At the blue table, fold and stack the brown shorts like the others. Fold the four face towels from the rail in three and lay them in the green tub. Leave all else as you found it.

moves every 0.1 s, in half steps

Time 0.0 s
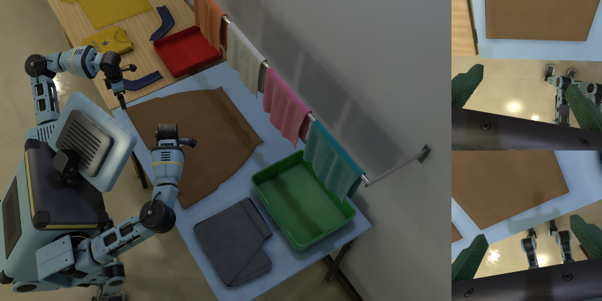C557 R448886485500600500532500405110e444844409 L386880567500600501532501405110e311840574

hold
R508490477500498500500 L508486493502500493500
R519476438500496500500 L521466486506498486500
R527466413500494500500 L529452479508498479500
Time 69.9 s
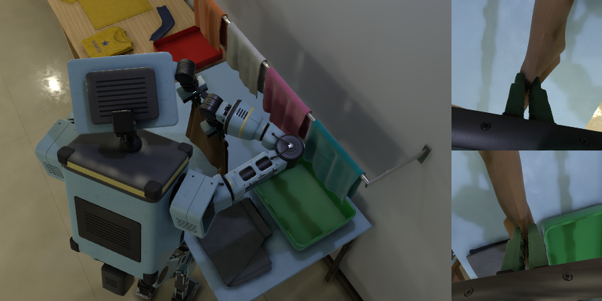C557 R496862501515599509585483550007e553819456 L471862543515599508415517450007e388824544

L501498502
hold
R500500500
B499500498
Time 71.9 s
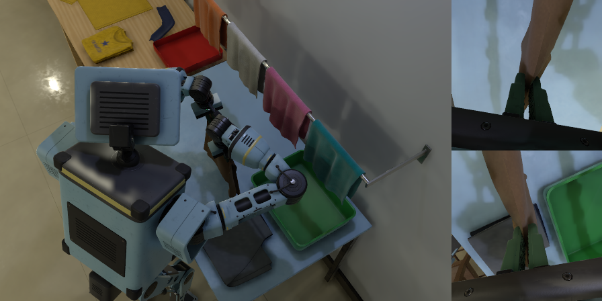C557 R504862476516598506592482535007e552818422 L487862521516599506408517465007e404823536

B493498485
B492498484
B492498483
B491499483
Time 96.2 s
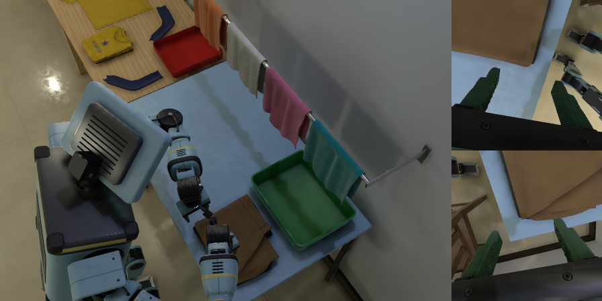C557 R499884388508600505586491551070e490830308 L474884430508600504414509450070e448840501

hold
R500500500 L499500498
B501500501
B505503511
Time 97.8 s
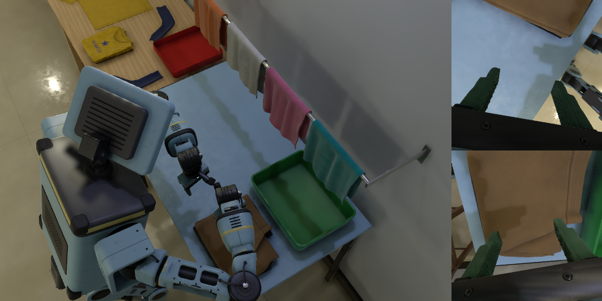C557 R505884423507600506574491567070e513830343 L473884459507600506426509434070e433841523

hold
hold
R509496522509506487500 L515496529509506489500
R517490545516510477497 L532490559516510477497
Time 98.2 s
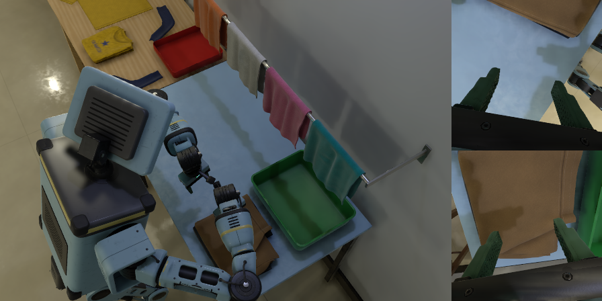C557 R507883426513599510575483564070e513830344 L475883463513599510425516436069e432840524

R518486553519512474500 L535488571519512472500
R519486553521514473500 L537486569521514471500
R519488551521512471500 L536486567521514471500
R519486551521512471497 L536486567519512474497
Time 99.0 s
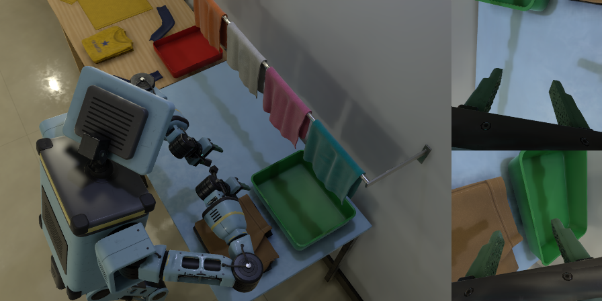C557 R516877448555577532567436539064e515834358 L491877491555577532434564461064e420833539

R536494529518500468500 L533494528518500470500e495498504
R536492529518500468497 L535494527518500470497
R531494528518500470500 L534494530516500468500
R531492528518500470500 L534494530518500468500
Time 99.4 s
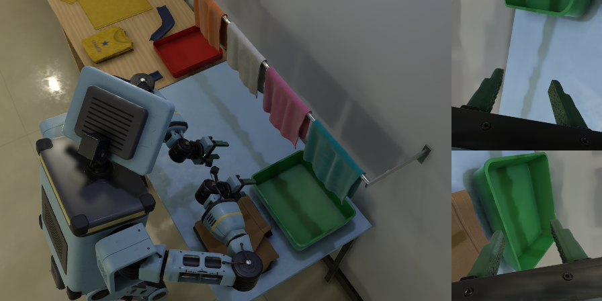C557 R524876454571557542549418528061e515837360 L498876498571557542451582471061e419834539

R533492528518500468500 L531492528518500470500
R533492528518500468500 L533492526518500470500
R531492527518500468500 L533492528518500470500
R531490527518500470497 L531492527518502470497e501510498
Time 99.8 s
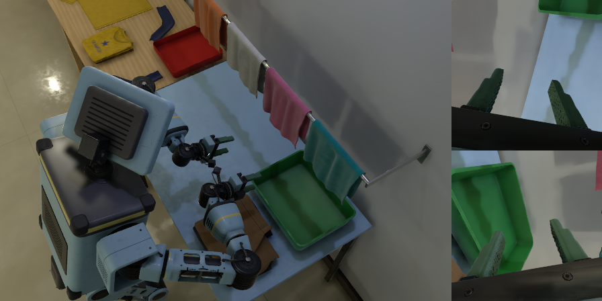C557 R531874461582532548528405516061e514842363 L505874504581533548472594483061e418837539

R531490527518498470500 L529492527518500468500e503510497
R531490527518498468500e495516520 L531490527518500468500
R531492527518500468500e495516524 L531492527518500470500
R529490527518500470500 L529490527518500470500
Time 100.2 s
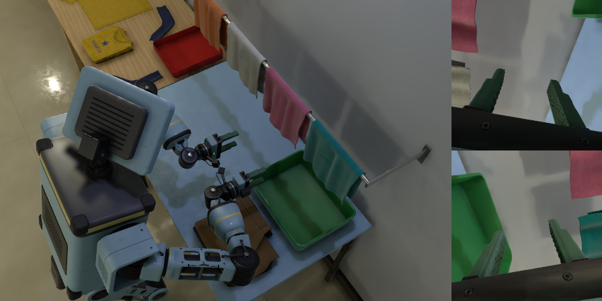C557 R538872467586505551505400503058e513846368 L512872510586506551495600497058e419840538

R527490521518500470500 L530490523518500470500
R528484519518500468500 L530486518518500468500
R530484516518500468497 L530484516518502468497
R530484516518500470500 L528484517518502470500
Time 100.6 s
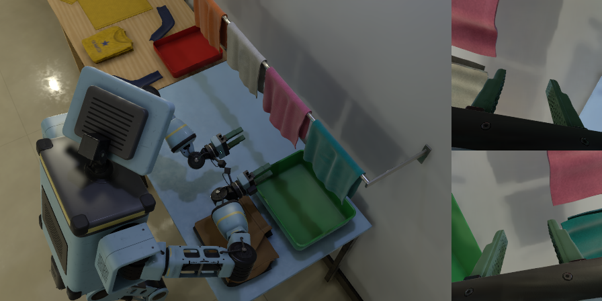C557 R544868471584478549481403489055e511851373 L519868514584478549519598511055e422845534

R528484517518500470500e493512533 L528484517518500470500e521516473
R527484515518500468500e491510540 L528486517518500470500e526516467
R527484515518500468500 L527484515518500470500
R527486515518500470497 L527484515518500468497
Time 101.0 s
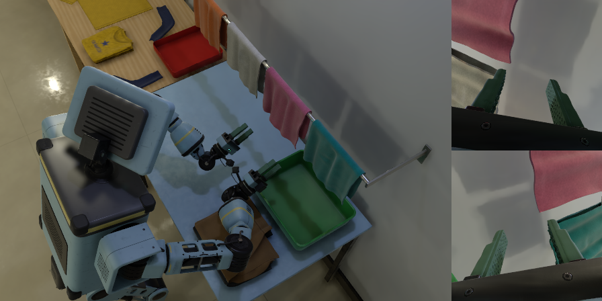C557 R550865475575451544458413475052e508854381 L525865518575452544542588525052e427849527

R525486516518500470500 L527488515518500468500
R523488514516500470500 L525486514517500472500
R513492509510500483500 L513492509510500485500
L503496503
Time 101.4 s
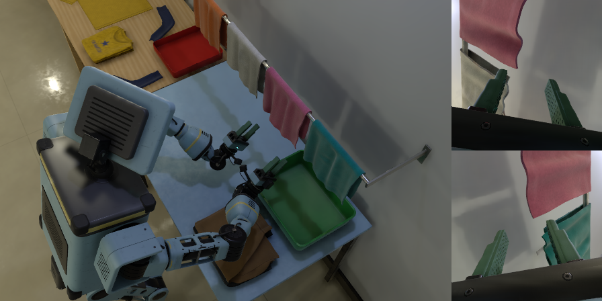C557 R554863477566435539444424467052e504858391 L529863520566436538555576533052e432855518

hold
hold
hold
hold
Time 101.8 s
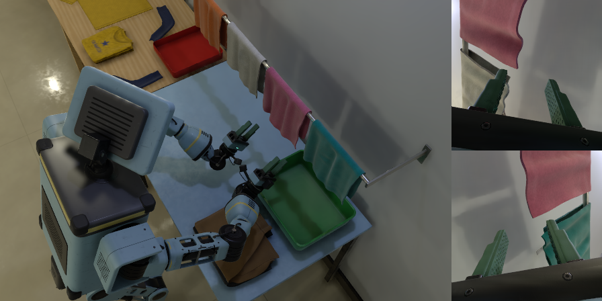C557 R554863477566436539445423467052e504858391 L529863520566436539555577533052e432855518

R502500499
R501500498
hold
hold
hold
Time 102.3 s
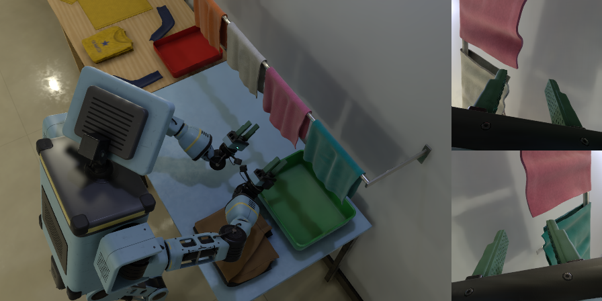C557 R554863477566436539445423467052e504858391 L529863520566436539555577533052e432855518

R513492509503500495500 L510490507502500493500
R526482517507500488500 L521480515505500488500
R531480522506500486500 L525478516507500488500
R529482521507500488497 L523480516507500488497
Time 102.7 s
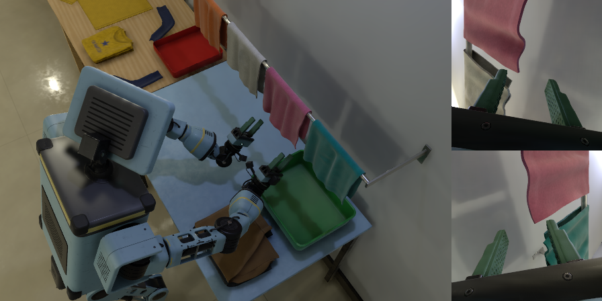C557 R560859480560429536438430464052e500859399 L533859523561429536561570536052e434856512

R522486517506500492497 L518484511505500490500
R514490511505500494500 L511488509504500493500
R514492511503500495500 L509490508503500495500
R514492511503500495500 L510490505503500495500
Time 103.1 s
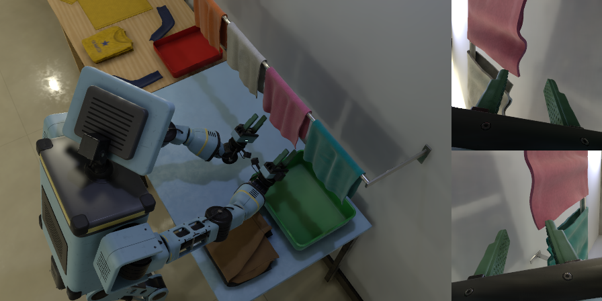C557 R563856483556424533435435461049e492861410 L536856525557424533565566538049e438858504

R510488505 L508488506503500495500
R505480503501500498500 L505480503
R506470498 L504470501
R499466502 L501466502
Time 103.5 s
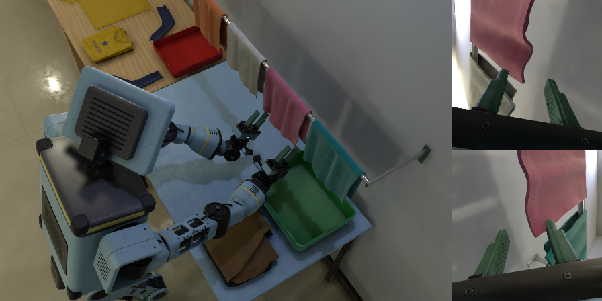C557 R564852484555423533434436461049e491859412 L537851526555423532566564539049e439857503

R502462499 L501464502
R502462499 L500462500
R500466500 L500466500
R500480500 L501480502
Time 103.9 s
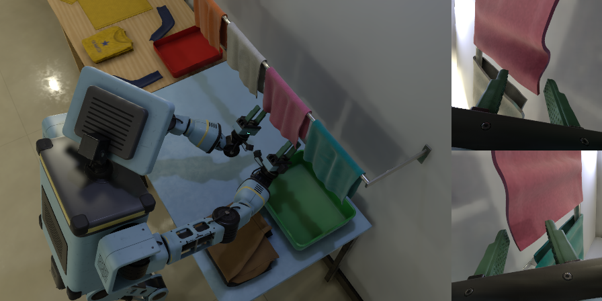C557 R564844484555423533434436461049e499853406 L537843526555423533566564539049e438850511

R500494500500500500500 L502492499
hold
hold
R500500500500500500460 L500502500500500500460
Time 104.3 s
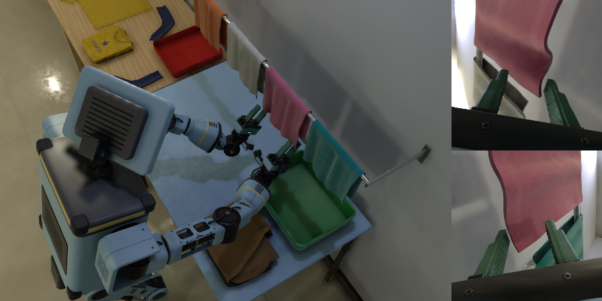C557 R564844484555423533434436461049e500853405 L537843526555423533566564539049e438850511

R501500502500500500460 L500502500500500500460
R501500502500500500460 L500500500500500500460
R500500500500500500468
hold
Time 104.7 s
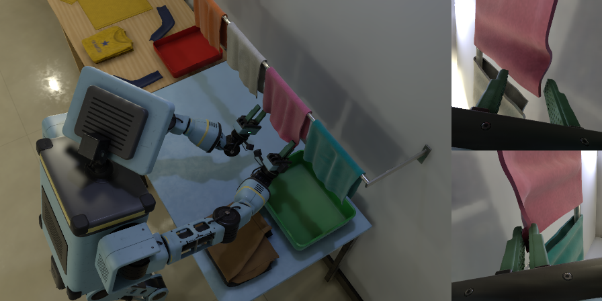C557 R564844484555423533434436461003e499853405 L537843526555423533566564539049e438850511

hold
L500500500500500500460
L500500500500500500469
hold
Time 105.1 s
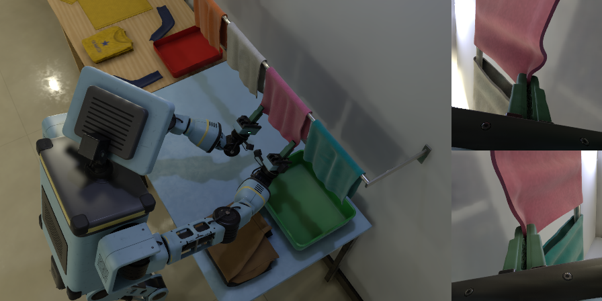C557 R565844484555423533434436461003e499853405 L537843526555423533566564539003e438850511

hold
hold
hold
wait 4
R487500491495500506500 L490502495496500507500e490480530
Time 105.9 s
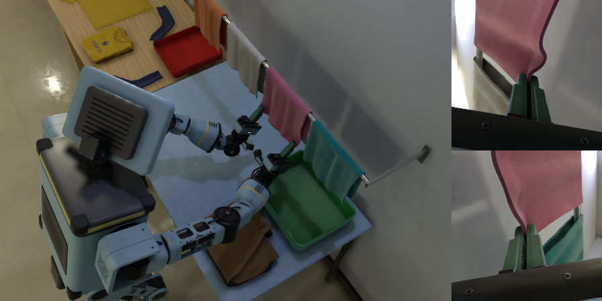C557 R565844484555423533434436461003e499853405 L537843526555423533566564539003e438850511

R474500483493500512500e544476435 L478502488493500512500e481468556
R470494475492500515500 L470498484492500515500
R466498475490500515500 L469500480492500517500
R463494473490500517500 L468496482490500517500
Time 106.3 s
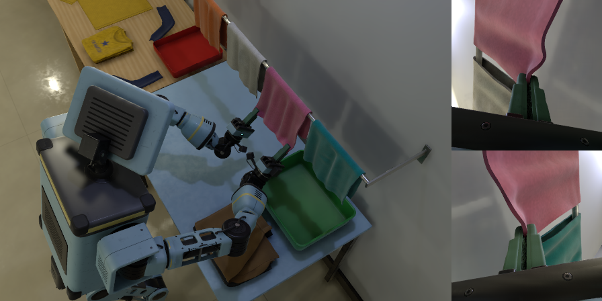C557 R558843479563432537441427466003e508848390 L531843522563432537558573535003e432843523

R463496473491500519500 L467498480490500517500
R463492473489500520500 L467496480489500518500
R466488477486500523500 L467490480488500522500
R469486480486500523500e514470456 L466484483486500525500e473464535
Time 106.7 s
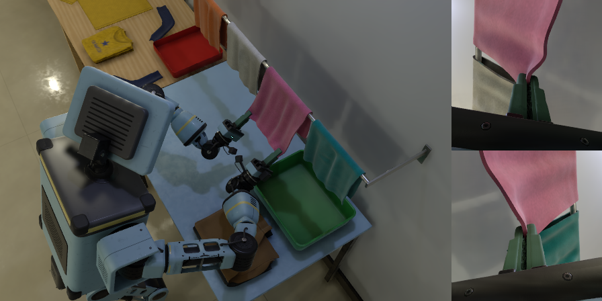C557 R550842473573447543454415473003e512845378 L524842518573446543546584528003e426838532

R467486480486500525500 L466484483484500525500e476464532
R467486480484500525500 L466486483484500525500e477470528
R467486478485500527500 L465486481484500525500e478472523
R467482478486500525500 L465482481486500525500
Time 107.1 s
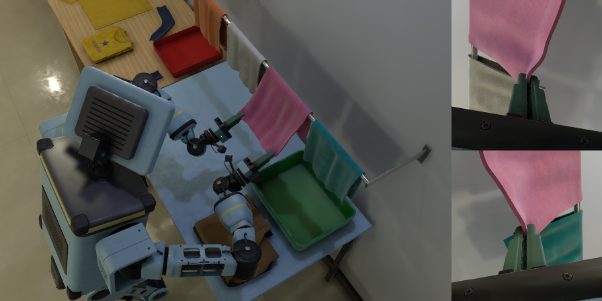C557 R543838469581466548471406483003e515838369 L516838514581467548529594517003e420831539

R467486478484500525500 L465486481484500525500
R469486480485500527500 L468486482484500525500
R470482482485500527500 L470482484484500525500
R472480483485502527500 L470480484485498527500
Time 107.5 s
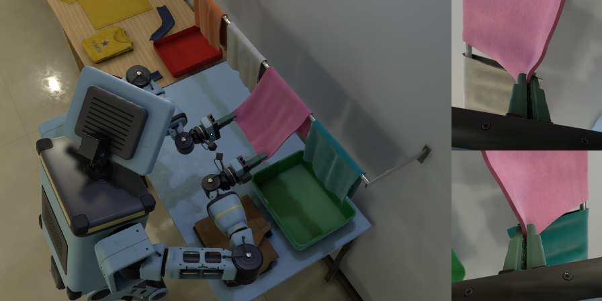C557 R535835464585489551490401494003e516833364 L509835510586488550510599506003e416825542

R472480483485502527500e504462493 L470480484485498527500
R472480481485500527500 L470480484485500527500
R470480482485500527500 L468480484483500528500e491462505
R470482482483500528500 L468480482483500528500e494462502
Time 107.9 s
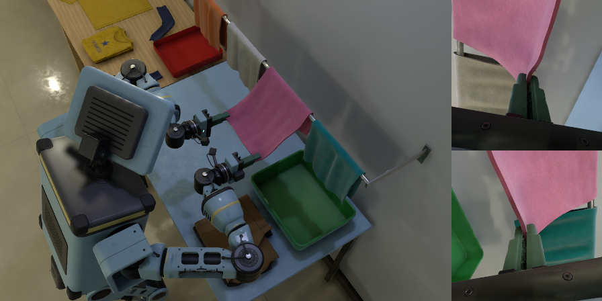C557 R529831460585512550510401506003e516825363 L502831506586512550489599494003e414818544

R470480482483500528500 L470478482485500527500e496466499
R470478482485500527500 L470478484485500527500e497468497
R468478482485500527500 L468480484483498528500
R467484480483500528500 L466482483483498528500
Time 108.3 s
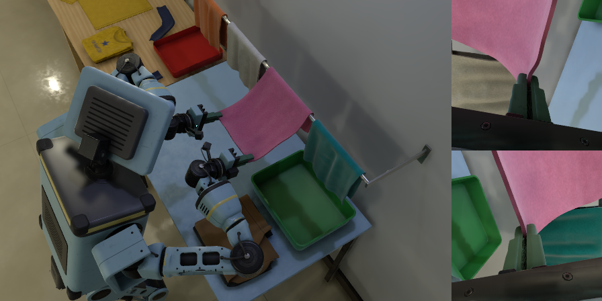C557 R522826456581535548530406518003e516818363 L495826502581535548469594482003e413811543

R465480479484500530500 L465478479483500528500
R462480478482500530500e496460507 L464480477482500530500
R462480478482500530500e493446504 L462482478482500530500e497464490
R462480478482502530500e490440501 L462480478482500530500e493452490
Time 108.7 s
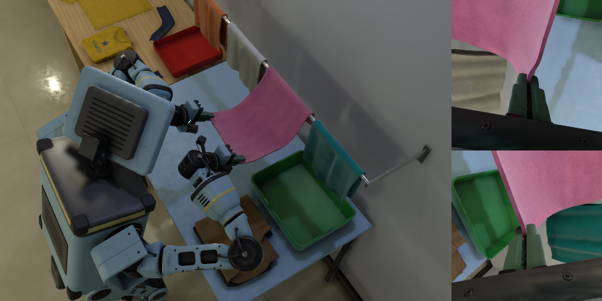C557 R514822451570557542549418529003e515809364 L487822497570558541450582471003e413804542

R460480478482500530500e487442500 L460480478484500530500e490448488
R460480478482500532500e486446496 L460478478484500530500e490448488
R460480478482500532500e484448496 L460478478482498530500e490450488
R460480476484500530500e484450494 L460478476482500530500e485450486
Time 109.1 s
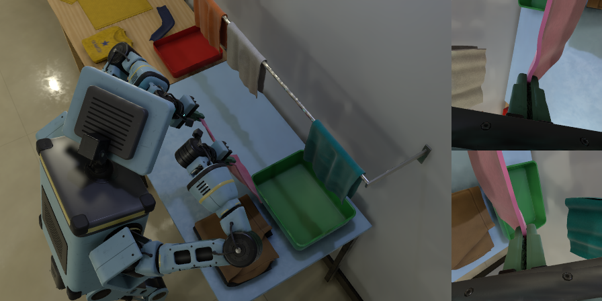C557 R505817446555577533566436539003e512797364 L478817492555577533434564461003e410793540

R457480473485500527500e483452490 L457480473485500527500e482452487
R452482472486500525500e483456490 L452482472484500525500e481454485
R452484472486500525500e481458491 L452484472484500525500e484464488
R453482474486500525500e481458491 L453482474486500525500e486472489
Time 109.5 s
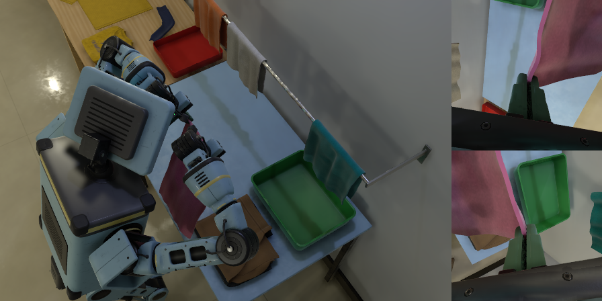C557 R495813440539589523577454545003e508787362 L468813486539589523423545455003e406783537

R455482474486500525500e479462492 L455484474486500525500e488472489
R462486478487500520500e483470492 L463484480489500520500e487476491
R480492489 L480492489495500510500e491486496
hold
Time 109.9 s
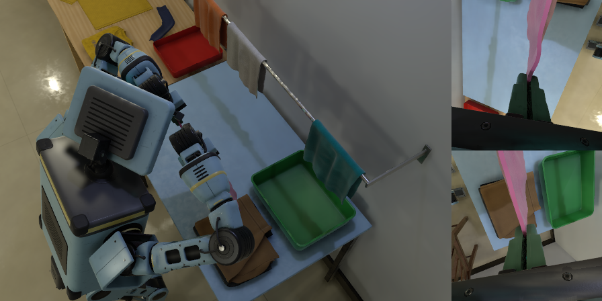C557 R487810435527595516582469548003e505781360 L460810482527595516418531452003e404778535

hold
hold
hold
hold
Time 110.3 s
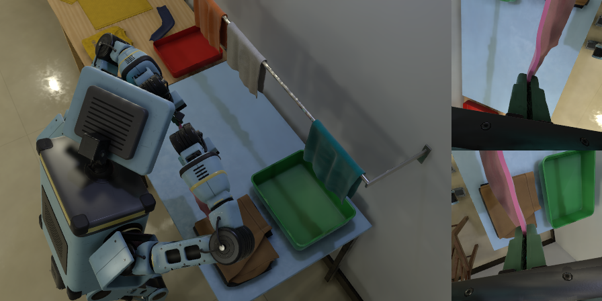C557 R487810435527595516582469548003e505781360 L460810482527595516418531452003e404778535

hold
hold
hold
hold
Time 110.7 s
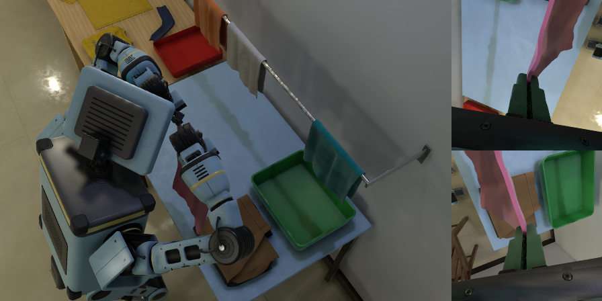C557 R487810435527595516582469548003e505781360 L460810482527595516418531452003e404778535

hold
hold
hold
hold
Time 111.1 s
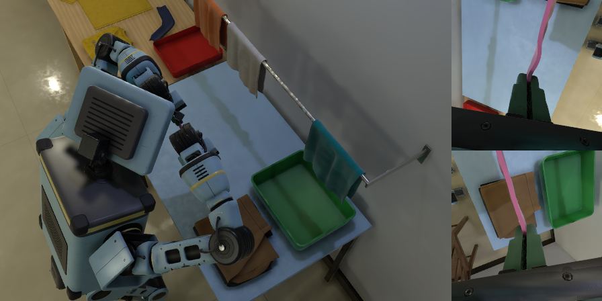C557 R487810435527595516582469548003e505781360 L460810482527595516418531452003e404778535

hold
hold
hold
hold
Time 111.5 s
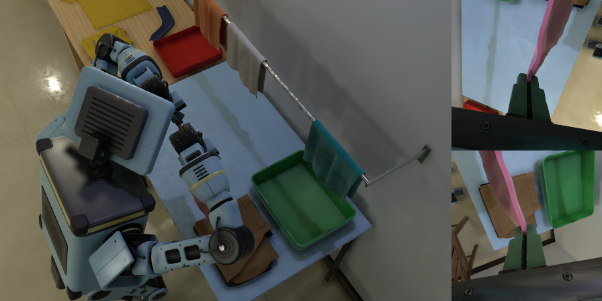C557 R487810435527595516582469548003e505781360 L460810482527595516418531452003e404778535

hold
hold
hold
hold
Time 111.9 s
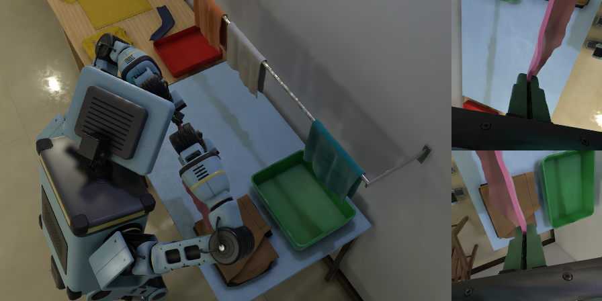C557 R487810435527595516582469548003e505781360 L460810482527595516418531452003e404778535

hold
hold
hold
hold
